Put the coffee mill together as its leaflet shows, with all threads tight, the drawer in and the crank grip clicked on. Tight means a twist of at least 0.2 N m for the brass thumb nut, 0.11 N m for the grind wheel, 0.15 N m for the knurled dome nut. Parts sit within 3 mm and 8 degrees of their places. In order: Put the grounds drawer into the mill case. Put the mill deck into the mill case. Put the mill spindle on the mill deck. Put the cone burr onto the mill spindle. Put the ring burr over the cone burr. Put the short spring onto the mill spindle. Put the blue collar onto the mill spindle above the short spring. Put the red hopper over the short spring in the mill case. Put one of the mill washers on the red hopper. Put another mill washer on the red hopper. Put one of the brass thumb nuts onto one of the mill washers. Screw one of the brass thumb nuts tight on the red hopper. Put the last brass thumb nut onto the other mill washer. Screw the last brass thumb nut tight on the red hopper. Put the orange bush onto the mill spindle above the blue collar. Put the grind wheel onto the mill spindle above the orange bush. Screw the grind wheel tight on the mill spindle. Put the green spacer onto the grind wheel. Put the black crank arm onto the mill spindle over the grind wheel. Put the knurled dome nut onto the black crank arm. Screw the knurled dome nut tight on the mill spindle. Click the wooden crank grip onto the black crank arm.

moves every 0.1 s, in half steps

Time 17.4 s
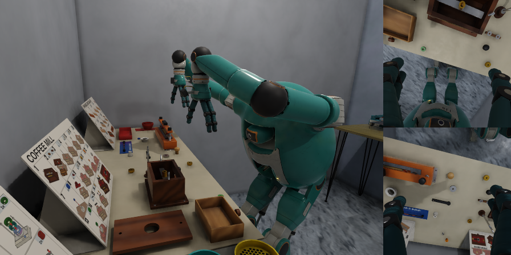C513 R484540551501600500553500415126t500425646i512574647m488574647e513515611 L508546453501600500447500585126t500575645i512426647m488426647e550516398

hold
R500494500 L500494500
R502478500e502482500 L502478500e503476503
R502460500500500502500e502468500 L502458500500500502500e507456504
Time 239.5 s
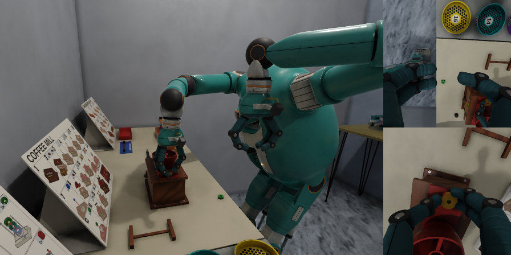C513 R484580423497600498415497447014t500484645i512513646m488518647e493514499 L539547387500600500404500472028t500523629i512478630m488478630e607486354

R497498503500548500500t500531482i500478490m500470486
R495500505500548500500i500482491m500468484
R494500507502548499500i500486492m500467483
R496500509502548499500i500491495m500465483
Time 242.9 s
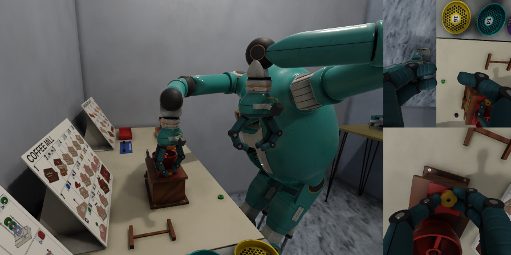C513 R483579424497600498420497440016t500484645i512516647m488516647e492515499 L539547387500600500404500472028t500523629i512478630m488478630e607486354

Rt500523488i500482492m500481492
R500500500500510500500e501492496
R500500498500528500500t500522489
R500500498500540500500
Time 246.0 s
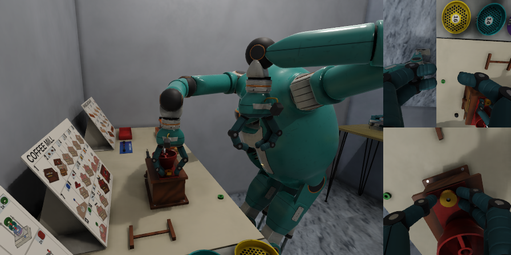C513 R483580424497600500400497499034t500474645i512524646m488526647e494515498 L539547387500600500404500472028t500523629i512478630m488478630e607486354

Ri500503500
R500494500
R500472500e500476500
R500444502
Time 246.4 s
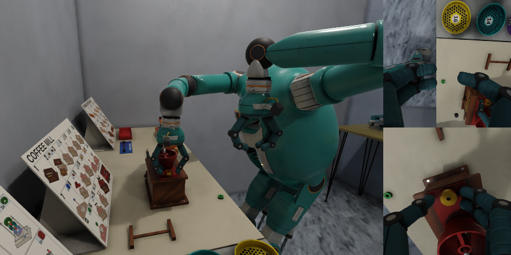C513 R483579424497600500400497498038t500472645i512528646m488527646e493513498 L539547387500600500404500472028t500523629i512478630m488478630e607486354

R495418513
R490406531
R480422559
R469450585500498500500
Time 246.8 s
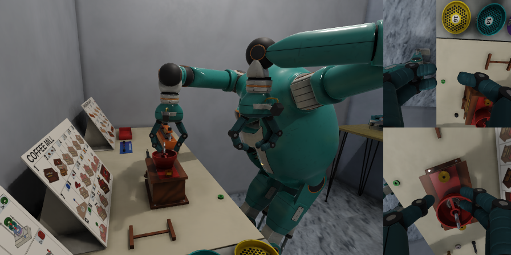C513 R481559431497600500400497498038t500472645i512528646m488527646e489503505 L539547387500600500404500472028t500523629i512478630m488478630e607486354

R463490600e460490597
R462518604e465502601
R462536604e473516601
R463544602502498500500e480522598
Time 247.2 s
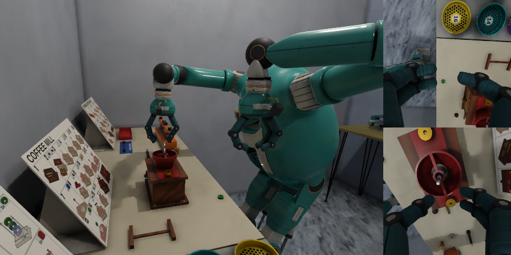C513 R473561453497600500400497498038t500472645i512528646m488527646e482503528 L539547387500600500404500472028t500523629i512478630m488478630e607486354

R466544597e488520592
R470540587e495518581
R476526566
R483520543
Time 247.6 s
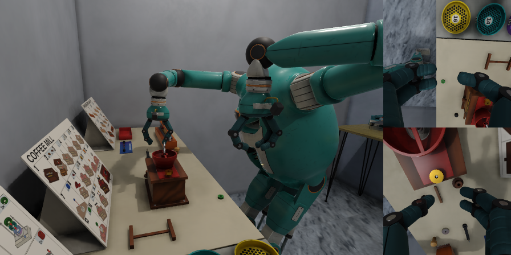C513 R466569471496600500400496497038t500472645i512528646m488527646e480507545 L539547387500600500404500472028t500523629i512478630m488478630e607486354

R490512522
hold
hold
hold
B503498500
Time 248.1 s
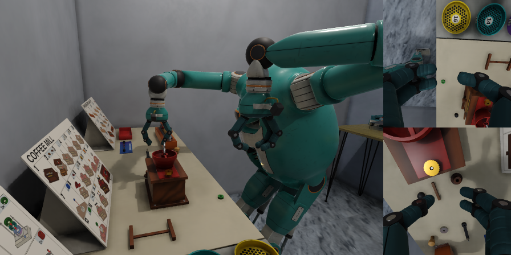C513 R465571474497600500400497497038t500472645i512528646m488527646e480508548 L539547387500600500404500472028t500523629i512478630m488478630e607486354

B512494500
B524489500
R494504501 B535483500
B545478501
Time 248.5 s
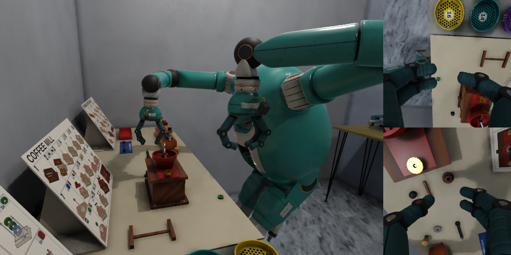C513 R455571476496600500400496497038t500472645i512528646m488527646e470508549 L530547388500600500404500472028t500523629i512478630m488478630e597486356

B552475501
B555474501
B555474500
B553475500
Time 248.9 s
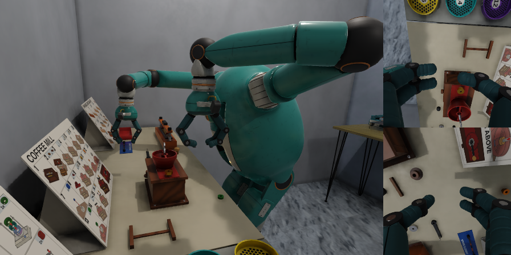C513 R432571479497600500400497496038t500472645i512528646m488527646e444508553 L507547392500600500404500471028t500523629i512478630m488478630e571486360

B548477500
B539481501
B529485501
B517491500
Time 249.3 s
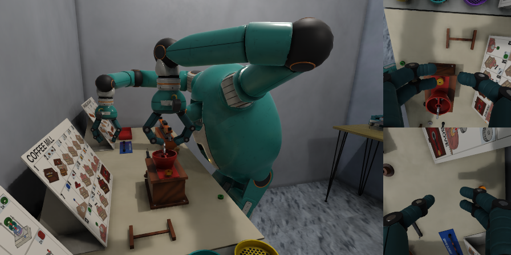C513 R409571483497600500400497496038t500472645i512528646m488527646e425508557 L484547396501600500404501471028t500523629i512478630m488478630e552486363

hold
L506500499500500502500
hold
hold
